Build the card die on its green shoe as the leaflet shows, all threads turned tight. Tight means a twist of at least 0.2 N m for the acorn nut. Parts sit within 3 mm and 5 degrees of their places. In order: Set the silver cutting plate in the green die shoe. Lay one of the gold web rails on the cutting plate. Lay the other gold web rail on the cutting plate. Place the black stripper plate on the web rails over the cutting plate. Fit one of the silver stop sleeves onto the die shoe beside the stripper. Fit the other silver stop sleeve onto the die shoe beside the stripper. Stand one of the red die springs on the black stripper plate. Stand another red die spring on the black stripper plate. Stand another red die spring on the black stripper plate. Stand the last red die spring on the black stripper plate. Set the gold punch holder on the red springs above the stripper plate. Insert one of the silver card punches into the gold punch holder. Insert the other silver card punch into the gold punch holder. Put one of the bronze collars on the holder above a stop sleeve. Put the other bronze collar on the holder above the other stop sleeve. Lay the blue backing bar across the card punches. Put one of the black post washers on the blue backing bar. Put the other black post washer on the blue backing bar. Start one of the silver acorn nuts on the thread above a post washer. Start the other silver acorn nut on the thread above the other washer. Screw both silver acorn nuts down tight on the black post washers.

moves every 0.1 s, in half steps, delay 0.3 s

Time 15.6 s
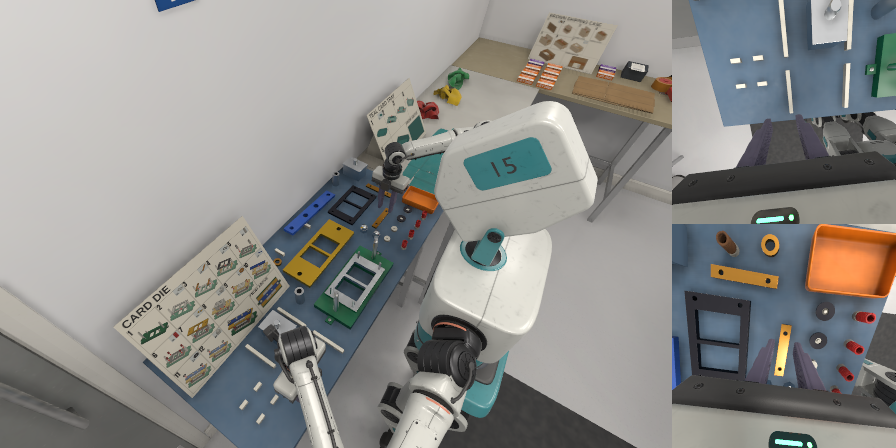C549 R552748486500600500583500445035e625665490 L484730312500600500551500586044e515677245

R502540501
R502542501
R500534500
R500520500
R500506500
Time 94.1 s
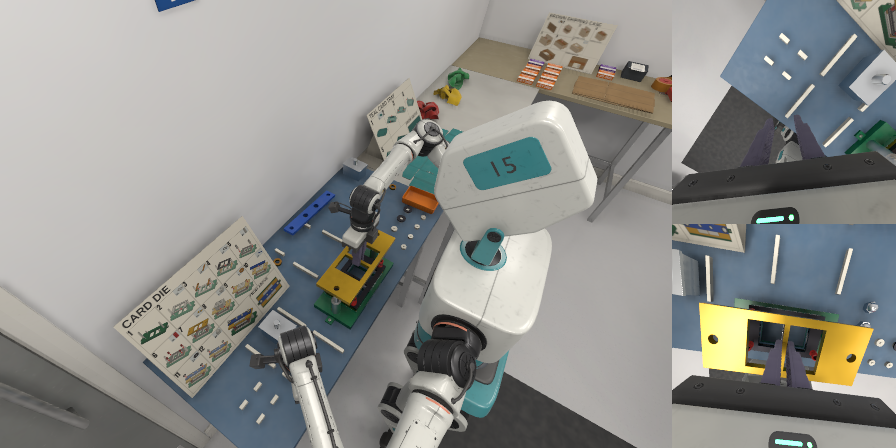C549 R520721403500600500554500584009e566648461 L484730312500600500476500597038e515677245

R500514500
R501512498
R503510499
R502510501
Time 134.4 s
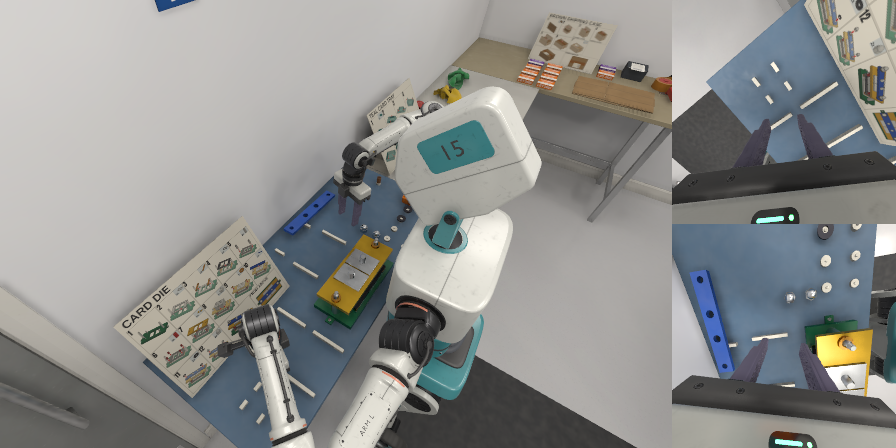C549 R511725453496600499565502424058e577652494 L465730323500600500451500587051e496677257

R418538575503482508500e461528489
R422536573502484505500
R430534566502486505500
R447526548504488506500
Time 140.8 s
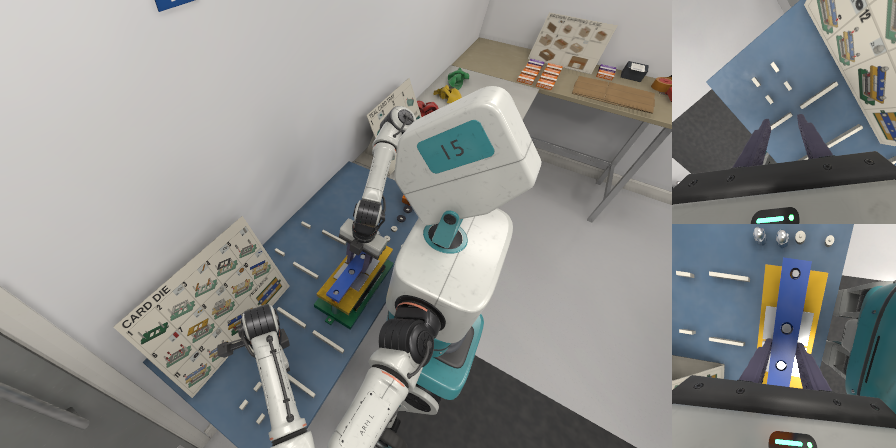C549 R520727403496599510583508446044e546640464 L465730323500600500451500587051e496677257

R500502500
hold
hold
R500502500500500500510
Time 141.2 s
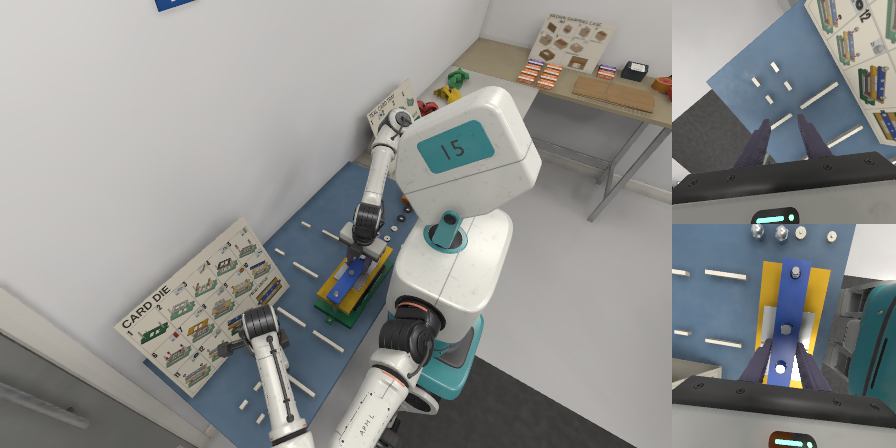C549 R520730403497599510583508446044e545641464 L465730323500600500451500587051e496677257

R500502500500500500508
hold
hold
hold
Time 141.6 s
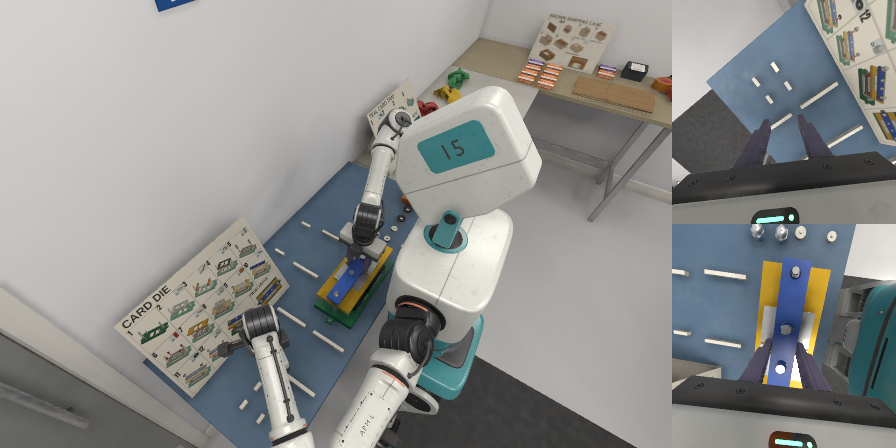C549 R520730403497599510583508446044e545641464 L465730323500600500451500587051e496677257

hold
R500488500
R500466500
R505450516
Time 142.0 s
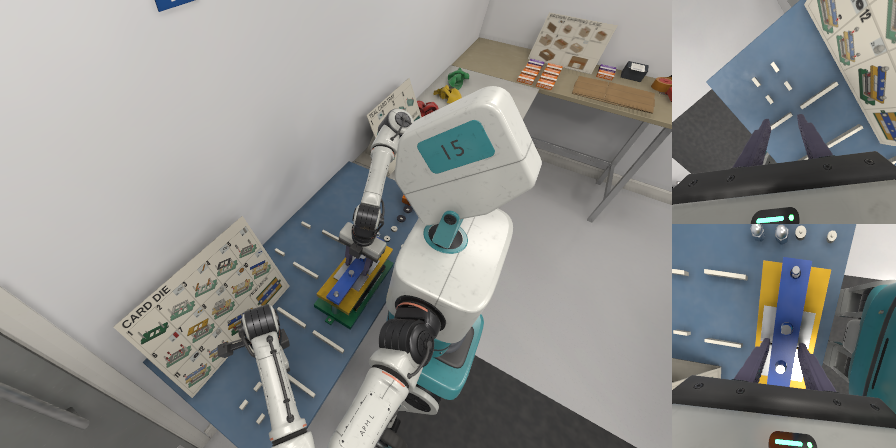C549 R520730403497599510583508445052e545641464 L465730323500600500451500587051e496677257

R515446546
R525458575498498499500e569492568
R535480596496498498500e584508582
R542496605e595524587
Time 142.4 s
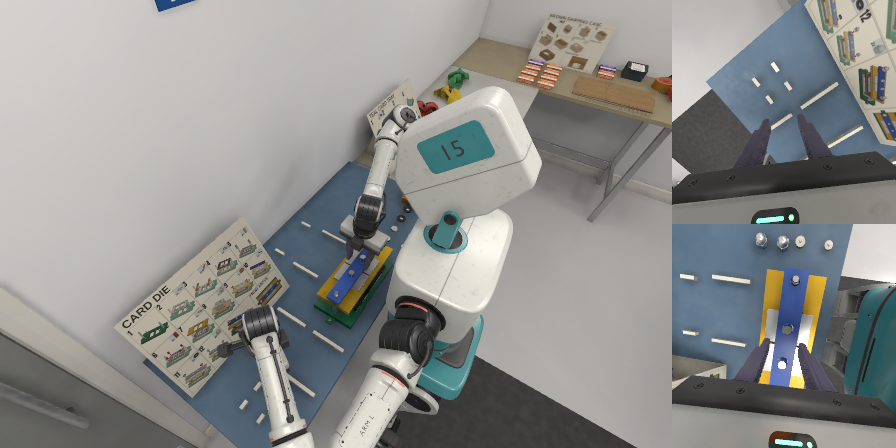C549 R521722405496599510583508446052e548639466 L465730323500600500451500587051e496677257

R545502607499498497500e602534582
R549510604497498496500e608542571
R552522602e612550562
R554532598499498497500e615558552
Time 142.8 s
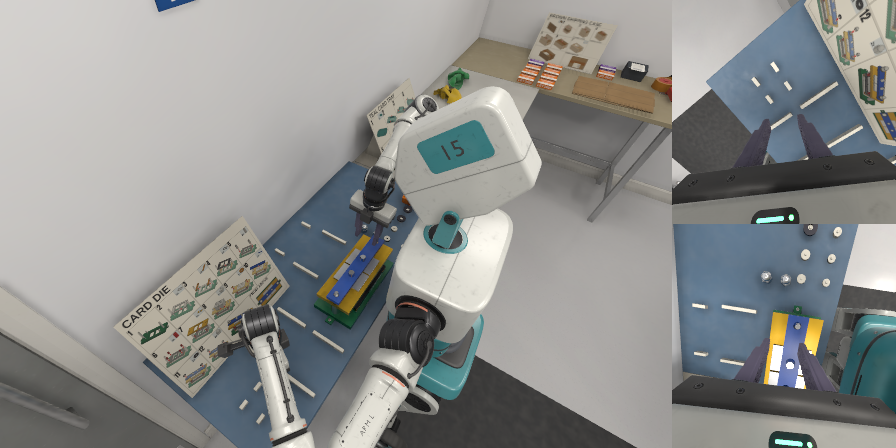C549 R529718426497600507584507446052e566641483 L465730323500600500451500587051e496677257

R555536596499498497500e617562538
R558540594e620566524
R562542591499500497500e623568509
R565540590499498497500
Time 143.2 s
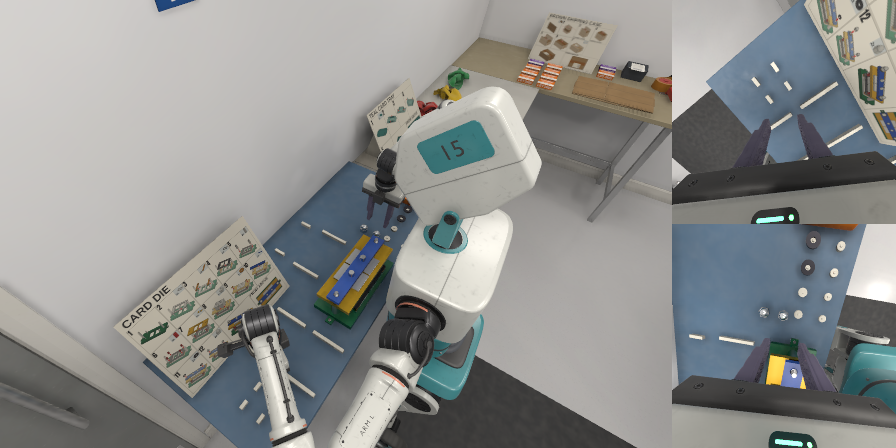C549 R540723448498600504585504447052e591652497 L465730323500600500451500587051e496677257

R567540587499498497500
R572542585499498497500
R574540586
R573542578499500497500
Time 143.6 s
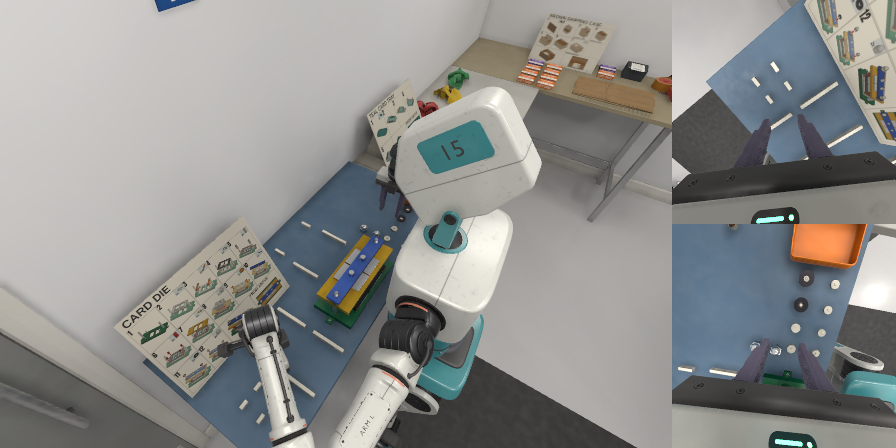C549 R554732468499600502586502448052e619667500 L465730323500600500451500587051e496677257

R568546570499500497500
R553544555
R534538535501498498500e533520474
R518526518e515512487
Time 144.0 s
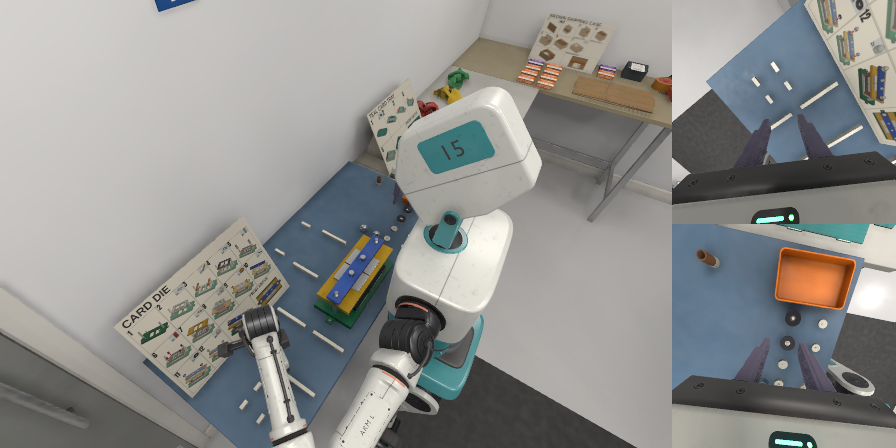C549 R570741485499600500586500449052e642681490 L465730323500600500451500587051e496677257

R505512507e504508496
Re500502500
hold
hold
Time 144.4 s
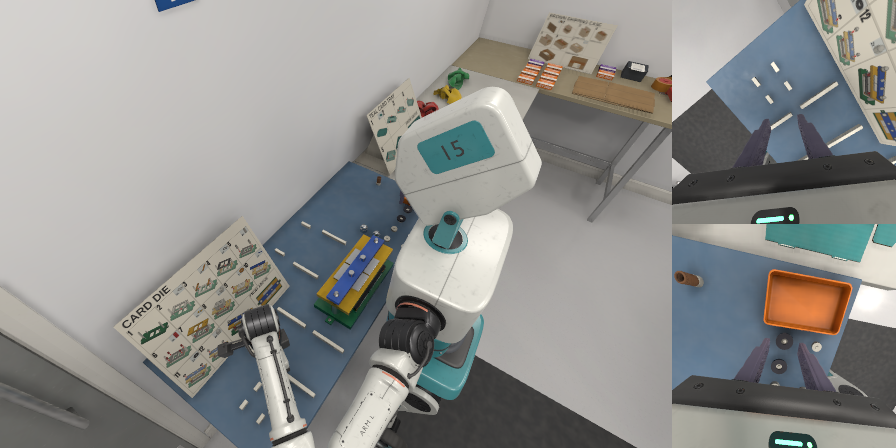C549 R576748491500600500586500450052e651685484 L465730323500600500451500587051e496677257

R499514502
R501530503500502500500
R502530501
R502522501
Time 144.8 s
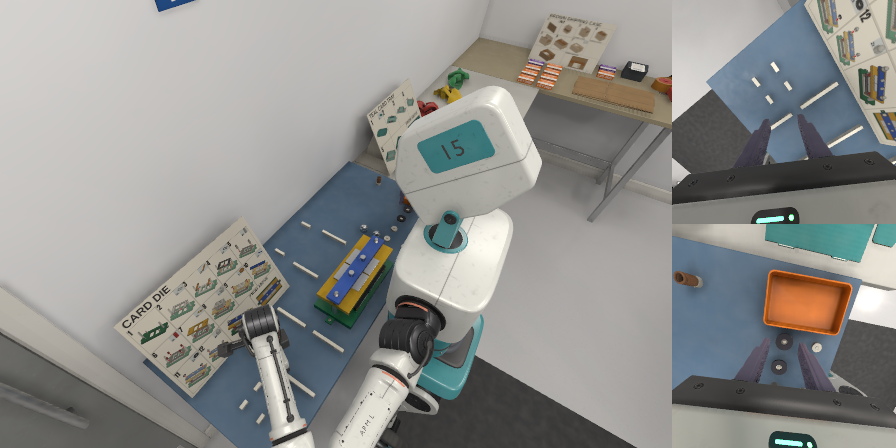C549 R576749491500600500586500450052e651686484 L465730323500600500451500587051e496677257

R500512500
hold
hold
R500500500502500501460
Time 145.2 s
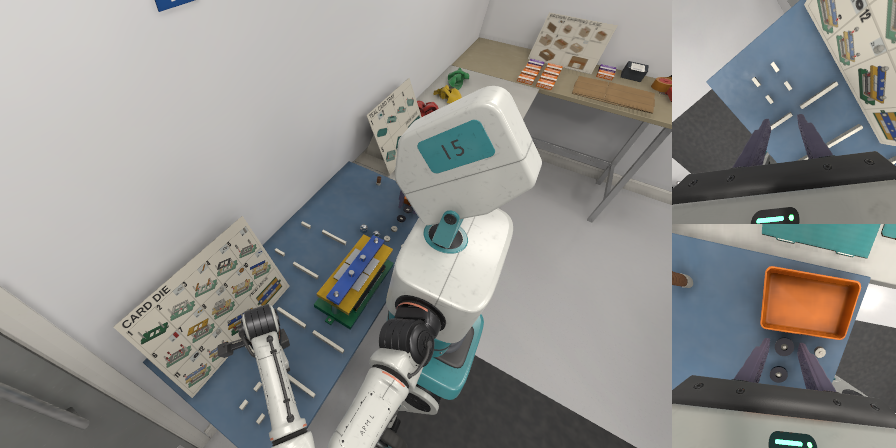C549 R576754492500600500586500449052e651685484 L465730323500600500451500587051e496677257

R500500500502500501460
R500500500500500500460
R500500500500500500460
R500500500500500500490
R500500500500500500490
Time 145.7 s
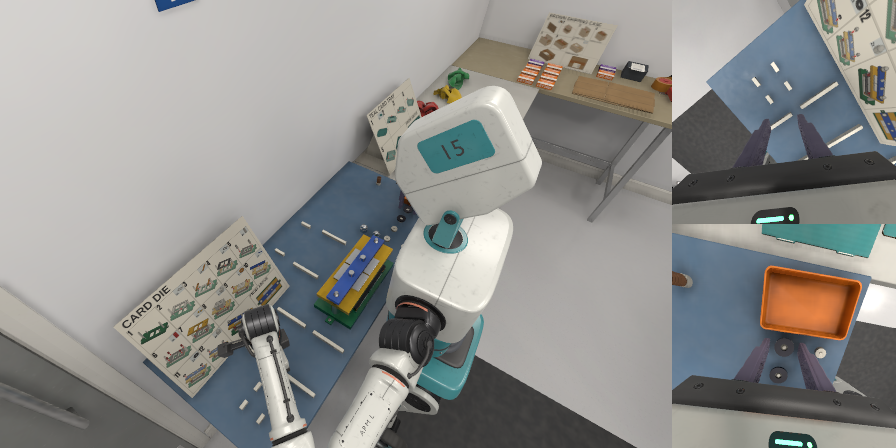C549 R576755491500600501586500449044e651685483 L465730323500600500451500587051e496677257

R500496500500500500490
R500476500
R496454496
R483436471
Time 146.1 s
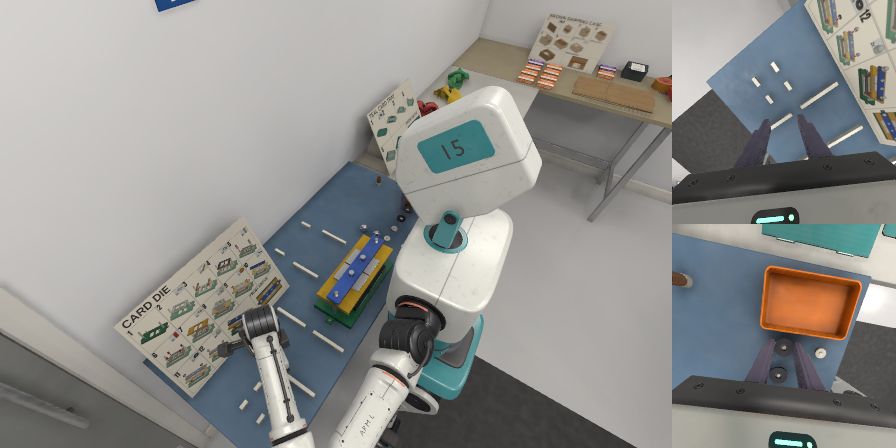C549 R576755491500600501586500449035e651685483 L465730323500600500451500587051e496677257

R468428448
R452438425
R442452409
R437458402
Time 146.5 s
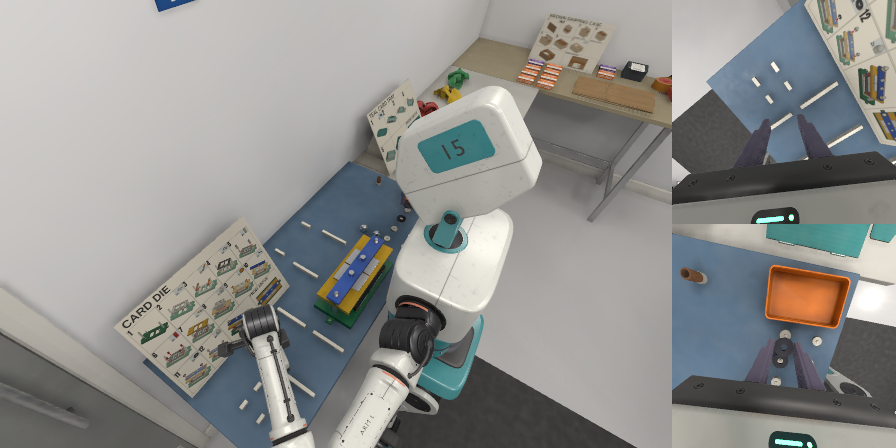C549 R575746489500600501586501449035e650684485 L465730323500600500451500587051e496677257

R438458400
R438458400e379422532
R438458400
R437458402
